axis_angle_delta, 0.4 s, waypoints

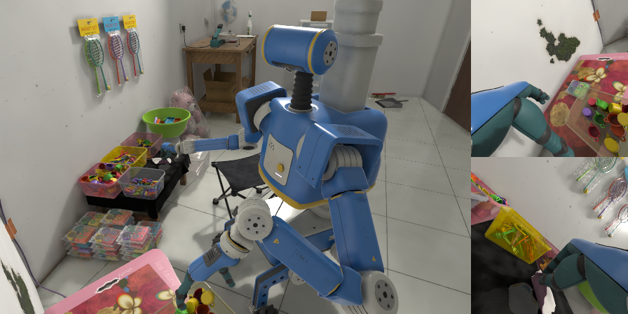R 409 -764 67, 33 -42 -84, 52 -67 54, 0, tips 15 37 125, 17 51 125, 6 45 63. L 484 320 284, 0 0 -100, -100 0 0, 96, tips 15 12 123, 21 -106 124, 4 -106 125. Base. Camera 593 735 867, -34 -81 -48, -92 39 0

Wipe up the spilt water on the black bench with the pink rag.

right position: -1.1 4.6 -3.4; rotation: 0.79 0.61 -0.01 6.1; thumb: 0.2 1.6 -0.5; index: 0.3 -1.7 -0.7; middle: 0.0 0.0 0.1
left position: 0.0 0.0 0.0
base: 0.0 0.0 0.0
